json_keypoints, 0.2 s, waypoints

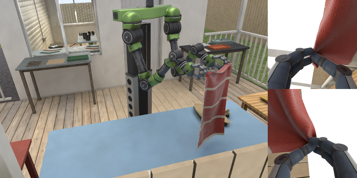R 659 -140 1410, 100 -1 6, -6 0 100, 0, tips 0 -2 140, 12 2 143, -12 7 146. L 660 96 1410, 100 -1 7, 7 0 -100, 0, tips 0 6 142, 12 -6 144, -12 -6 145. Base. Camera 1219 -1121 1857, -70 55 -45, 63 77 -4
{"right": {"points": [538.9, -138.7, 1401.9, 659.3, -139.8, 1399.6, 658.0, -139.7, 1419.5], "thumb": [0.0, -2.0, 140.4], "index": [11.5, 2.2, 143.3], "middle": [-11.5, 7.0, 145.8]}, "left": {"points": [540.0, 96.5, 1401.5, 660.4, 95.9, 1400.1, 659.0, 95.9, 1420.1], "thumb": [0.0, 5.9, 142.0], "index": [11.5, -6.0, 144.5], "middle": [-11.5, -6.3, 144.8]}, "base": [0.0, 0.0, 0.000]}

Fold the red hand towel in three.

{"right": {"points": [539.0, -138.7, 1401.8, 659.4, -139.8, 1399.5, 658.1, -139.7, 1419.5], "thumb": [0.0, 12.3, 132.0], "index": [11.5, -9.5, 136.7], "middle": [-11.5, -10.7, 136.6]}, "left": {"points": [540.1, 96.5, 1401.4, 660.5, 95.9, 1399.9, 659.0, 95.9, 1420.2], "thumb": [0.0, -11.8, 132.0], "index": [11.5, 8.5, 137.3], "middle": [-11.5, 8.7, 137.5]}, "base": [0.0, 0.1, 0.000]}
